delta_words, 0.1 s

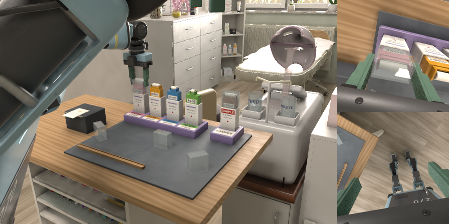R 56 28 529, 0 100 0, 17 0 -99, 110. L -130 370 1267, 1 100 1, 83 0 -55, 58. Base. Camera 534, -1 37 93, 100 4 0

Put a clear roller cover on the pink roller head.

R right 0 L down 2 close 2 B500500500
